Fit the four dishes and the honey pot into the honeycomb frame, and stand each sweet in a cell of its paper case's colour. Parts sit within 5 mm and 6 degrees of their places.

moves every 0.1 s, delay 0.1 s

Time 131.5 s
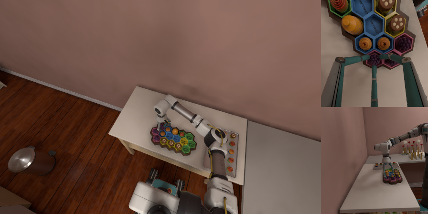C559 R501757364500600500401500484031t500477699i520511699m482510699e574684313

hold
hold
R499500499t500502499i498499499m503498499
R499499499t500499500i500500501m500499500
Ri501501500m499500500
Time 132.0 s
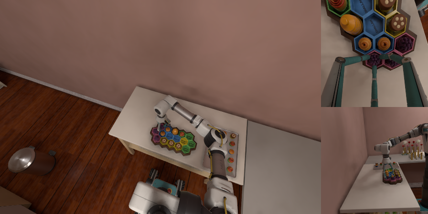C559 R501758364500600500401500484032t500477699i520511699m481510699e574685313

R499498499t500498500i502501500m498501500
R499495499t500497500i503501500m498501500
R499490500t500496500i503502500m498501500
R500481500t500491500i508504500m492505500
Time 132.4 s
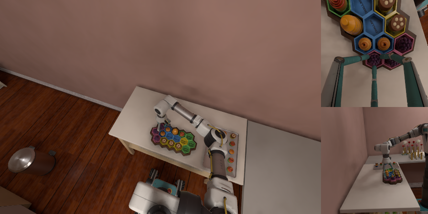C559 R501758364500600500401500484037t500475699i522512699m479511700e574685313

R503473499t500488500i511507500m488507500
R516470498i508505500
R532474496
R548482495i501501500
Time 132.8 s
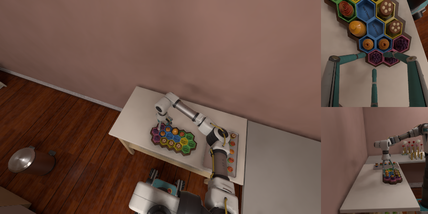C559 R507748363500600500401500484062t500462699i532518699m468518700e580680312

R558488494
R564494493
R565498493
R566501492
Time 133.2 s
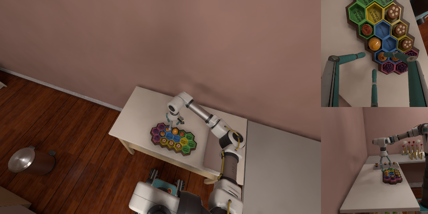C559 R528745362500600500401500484062t500462699i532519699m467518700e597678305

R565502492
R565503493
R565503493
R565503493
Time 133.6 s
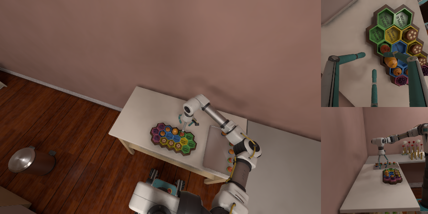C559 R548746359500600500401500484062t500462699i532519699m467518700e608678297

R565503493
R565503493
R565503493
R565503493
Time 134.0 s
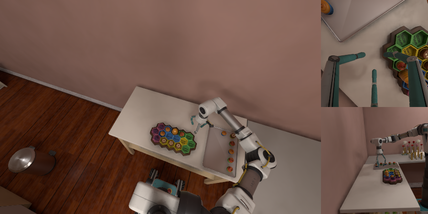C559 R571748357500600500401500484062t500462699i532519699m467518700e620677285

R565503493
R565503493
R565503493
R565504493
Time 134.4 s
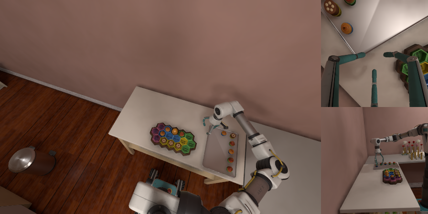C559 R594749355500600500401500484062t500462699i532519699m467518700e628676274

R565506493
R561507493
R554509494
R539509496
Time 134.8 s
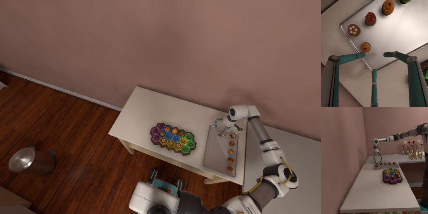C559 R619752353500600500401500484062t500462699i532519699m467518700e633675265

R524509497
R510506498
hold
hold
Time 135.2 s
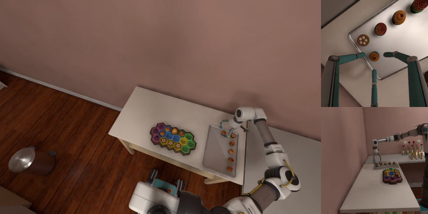C559 R625755352500600500401500484062t500462699i532519699m467518700e633675263

hold
R499504499t500502500i498499500m503499500
R499510499t500505500i496498500m505498500
R498515499
R498515500t500505500i496498500m505497500
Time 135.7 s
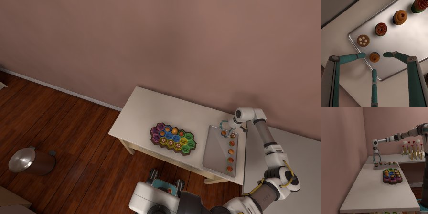C559 R625758352500600500401500484056t500465699i530518699m470517700e633676263

R498512500t500505500i496498500m505497500
R499509500i496498500m505497500
R499505499t500505500i496498500m505497500
Rt500504500i496497500m505497500
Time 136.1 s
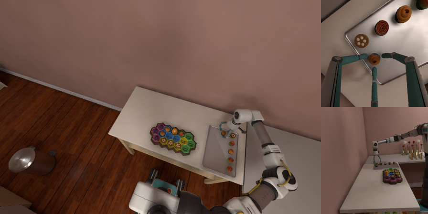C559 R625762352500600500401500484046t500471699i526515699m476514700e633678264

Rt500504500i496497500m505497500
Rt500504500i496498500m505497500
Rt500504500i496498500m505497500
Rt500502500i498499500m503498499
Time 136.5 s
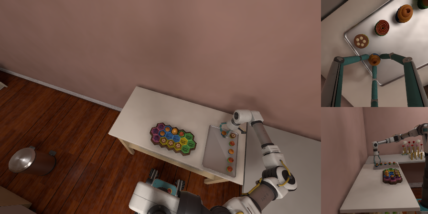C559 R625763352500600500401500484035t500476700i522513700m481511700e633678264

Rt500503499i495497499m506497498
Ri495497498
hold
Rt500503499
R498494500
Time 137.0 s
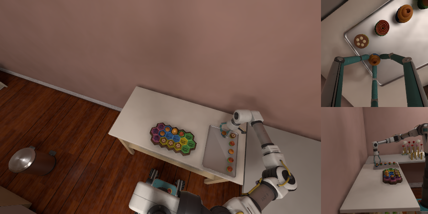C559 R625763352500600500401500484034t500476699i521512699m482511700e633678264

R496490499
R486485499
R472482497
R455479497
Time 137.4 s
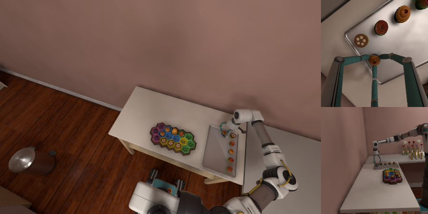C559 R624760352500600500401500484034t500476699i521512699m482511700e633677263

R442478496
R435479495e495496512
R432480495e493496516
R432481495m504496498
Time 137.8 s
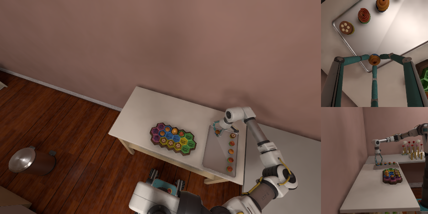C559 R606754351501600500401501484033t500476699i521512699m482511700e632676266

R431482495
R432482495
R431482495
R431483495
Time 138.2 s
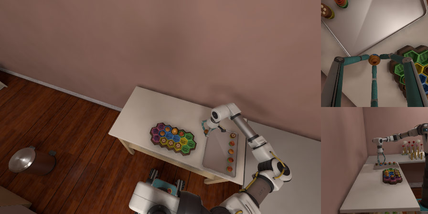C559 R583748350501600500401501484033t500476699i521512699m482510699e628676273

R431483494
R432483495
R432483495m504499499
R431484495
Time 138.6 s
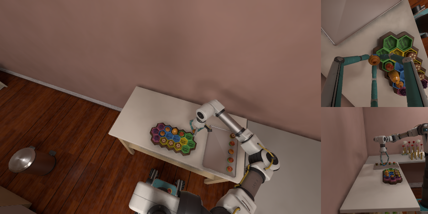C559 R559742348501600500401501484033t500476699i521512699m482510699e620676285

R431488494
R430495494
R432504495
R440520496
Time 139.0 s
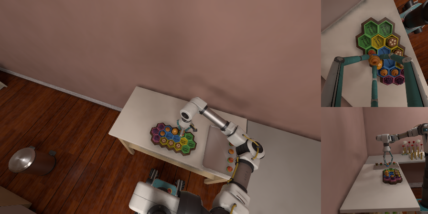C559 R536738346501600500401501484033t500476699i521512699m482510699e608677297

R451534496500500501500
R469542496
R483542497
R494534499
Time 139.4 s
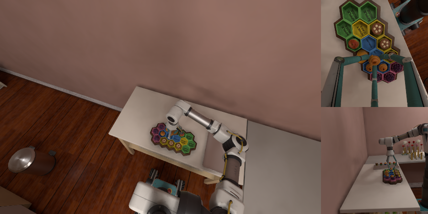C559 R518748345500600500401500484033t500476699i521512699m482511699e596683304

R498525499
R499515499
R499509499
Rt500503499i497497499m503497499
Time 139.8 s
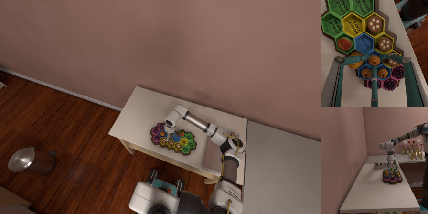C559 R517758345500600500401500484033t500476699i521512699m482511699e595688302

hold
hold
Rt500502500i499499500m502498500
Rt500501500i500501500m501500500
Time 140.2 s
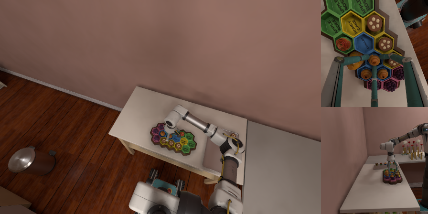C559 R517759345500600500401500484033t500476699i520511698m481510699e595688302

R499499499t500499500i501501500m500501500
Rt500498500i502501500m499501500
R499496499t500497500i503502500m498502500
R499491500t500496500i503502500m497502500
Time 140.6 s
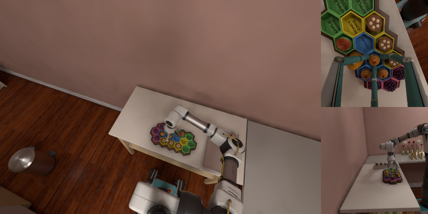C559 R517759345500600500401500484034t500476699i521511698m481511699e595688302

R499482500t500489501i509506501m488507500
R501475499t500487501i510506501m488507500
R508476494t500491501i508505501
R519481488t500497500e521488491
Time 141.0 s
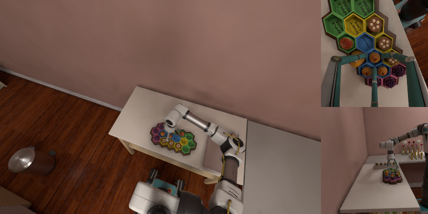C559 R517754345500600500401500484055t500465699i529516699m471517699e595686303

R533488480
R544494474
R551498469
R555500468
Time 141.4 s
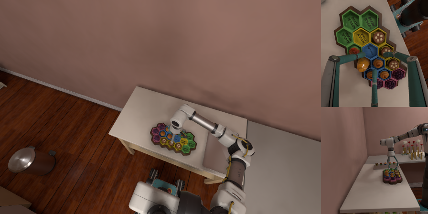C559 R530749338500600500401500484062t500462699i532518699m468519699e610683294

R555501467
R555501467
R555501467
R555502468
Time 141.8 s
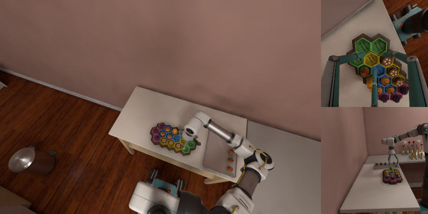C559 R546750328500600501401500484062t500462699i532518699m468519699e622682281

R555502468
R555502468e532486438
R555502467e528483436
R554502467e525481434
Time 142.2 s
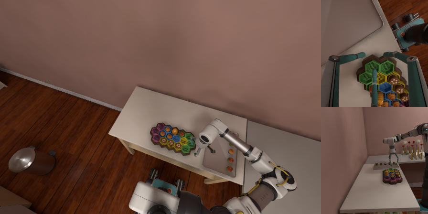C559 R566751317500600500401500484062t500462699i532518699m468519699e634678260

R554502467
R555502467
R555502468
R555502468
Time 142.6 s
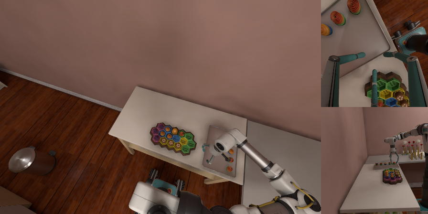C559 R588752305500600500401500484062t500462699i532518699m468519699e643670232

R555502468
R554503468
R551503470
R545504473
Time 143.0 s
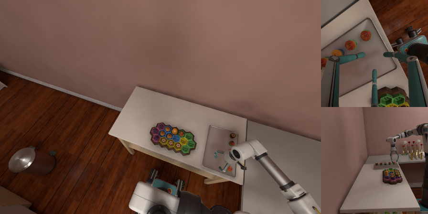C559 R605753295500600500401500484062t500462699i532518699m468519699e643665216

R534504480
R522505487
R510503493
hold
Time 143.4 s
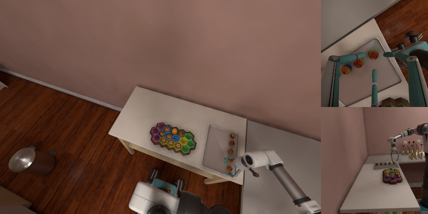C558 R618755288500600500401500484062t500462699i532518699m468519699e641659205

hold
hold
R499504500t500503500i498499500m502498500
R499509500t500505500i496498500m504497500
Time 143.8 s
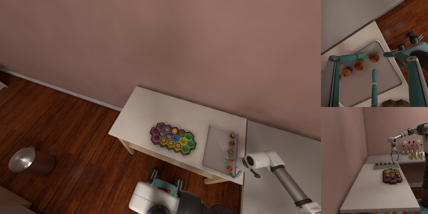C558 R619756287500600500401500484062t500463700i532518699m468519699e641659204

R499514500t500505500
R499515499t500505500i496498500m504498500
R499512500t500505500i496498500m504498500
R499508500t500505500i496498500m504498500
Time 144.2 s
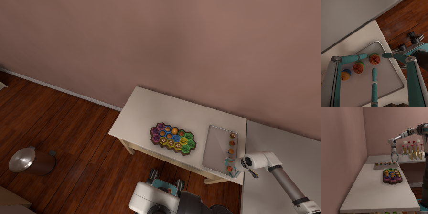C558 R620760287500600500401500484051t500469700i528516699m472516699e641660205

R499504500t500505500i496498500m504498500
Rt500505500i496498500m504498500
Rt500505500i496498500m504498500
Rt500505500i496498500m504498500
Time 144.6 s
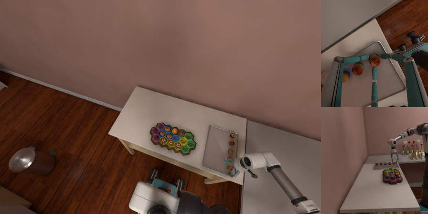C558 R620762287500600500401500484039t500475699i523514699m477513699e641661206

Rt500505500i496498500m504498500
Rt500501500i501500500m500499500
Rt500504498i495497498m505497498
R498499499
Rt500505499i494496499m506497499
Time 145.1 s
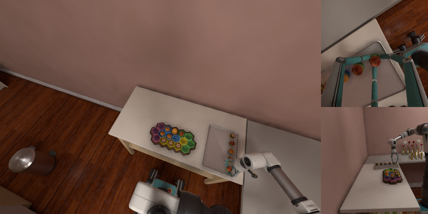C558 R620762287500600500401500484035t500478700i522513699m479512699e641661206

R498498499m505497499
R499495500
R497491501
R489487504i494497498
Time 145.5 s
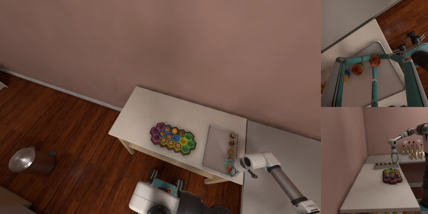C558 R619762287500600500401500484033t500479699i521512700m480512699e641661205

R478484508
R464484515
R452485521e504511533
R444487526
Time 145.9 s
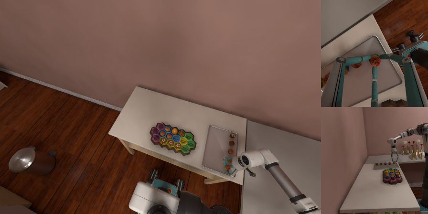C558 R611757291500600500401500484033t500479699i520512699m480512699e642663212

R441489527
R440491527
R440492526
R440492526
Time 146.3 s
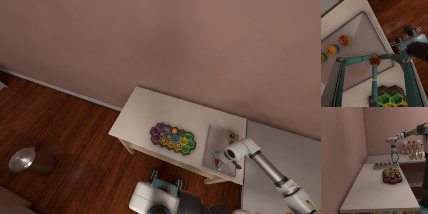C558 R594754299500600500401500484032t500479699i520512699m480512699e643669226

R440492526e488517561
R440493526
R440493526
R440494526
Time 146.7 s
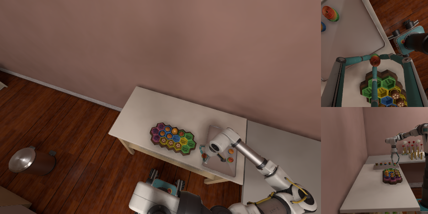C559 R574752308500600500401500484032t500479699i520512699m480512699e639675249

R441495526
R446498524
R454501520t500503499i495499499m506496498
R468509513
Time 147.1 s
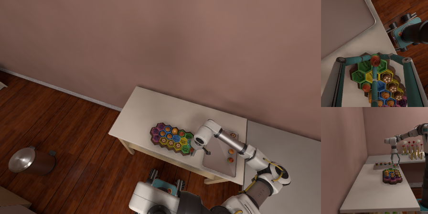C559 R554750317500600500401500484032t500479699i520512699m480512699e629681271

R482516506e489507511
R493519502
R498516500
R499512499
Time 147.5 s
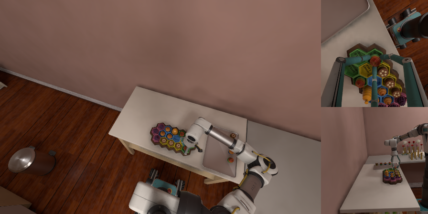C559 R546756321500600500401500484033t500479699i520513699m480512699e623685277

R499507499i496497499m505497499
hold
R499500500
hold
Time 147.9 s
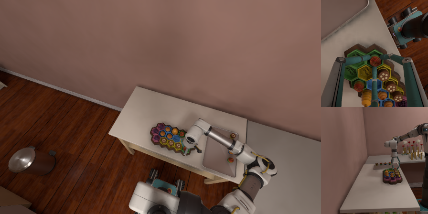C559 R546758321500600500401500484033t500479699i520513699m480512699e623686277

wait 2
Rt500503499i497497499m504498499
R499498499t500501500i499499500m501499500
Rt500499500i501500500m499500500
Rt500498500i501501500m499501500
R498495500t500498500i502501500m498501500
R499490500t500498500i502502500m498501500
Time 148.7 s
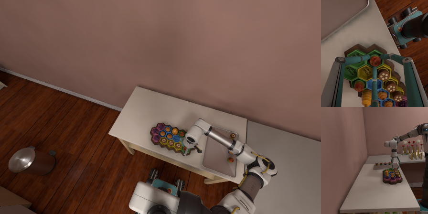C559 R546758321500600500401500484036t500477699i522513699m479513700e623686277

R500481499t500494500i505503500m495503500
R504476498t500488500i509505500m491505500
R517479495t500487500i509505500m491505500
R532486491i506503500
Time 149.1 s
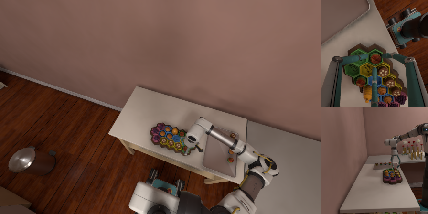C559 R547752320500600500401500484052t500468699i528517700m472516700e624684277

R548494488
R558498485
R564500484m499500500
R565501483
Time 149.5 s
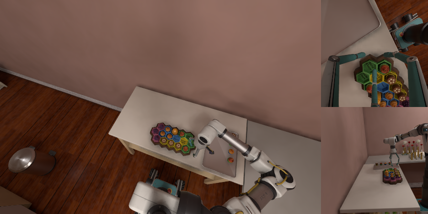C559 R567750316500600500401500484062t500462699i532519700m468519700e635678259

R565502483
R565503483e518480440
R565502484e514479443
R565502484
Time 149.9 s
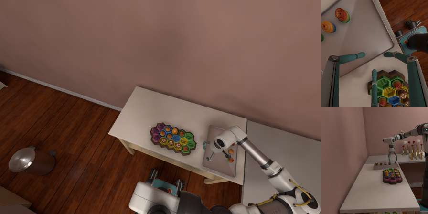C559 R587751311500600500401500484062t500462699i532519700m468518700e641674243

R565503483
R565504483
R562505484
R555505486
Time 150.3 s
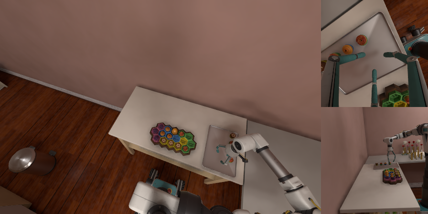C559 R613753305499600500401499484062t500462699i532519700m468518700e643666222

R542506489
R527505493
R513503496
hold
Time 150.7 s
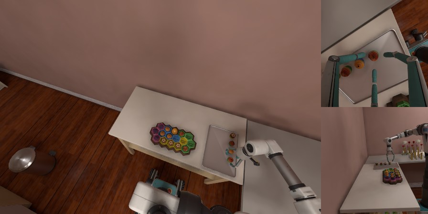C558 R624755302500600500401500484062t500462699i532519700m468518700e643665217

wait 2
R498499500
R498500500t500503500i498498500m503499500
R498504500t500505500i496497500m504498500
R498509499i496497500m504498500
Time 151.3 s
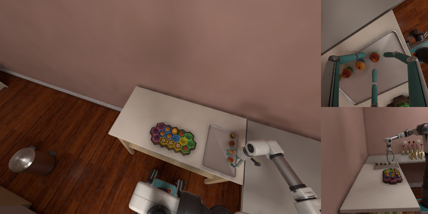C558 R625755302500600500401500484062t500463699i532519700m468518700e643665216

R498513499t500505500i496497500m504497500
R498514499t500505500i496497500m504497500
R498512500t500505500i495497500m505497500
R498509500t500505500i495498500m505498500
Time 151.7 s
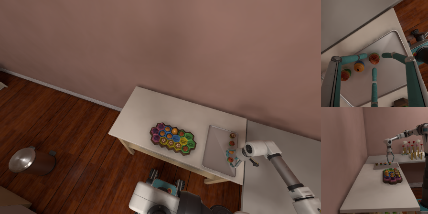C558 R625760302500600500401500484049t500469699i527515700m473515700e642666217

Rt500505500i495498500m505498500
R499501499t500505500i495498500m505498500
Rt500505500i496497500m504497500
Rt500501500i500499500m500499500
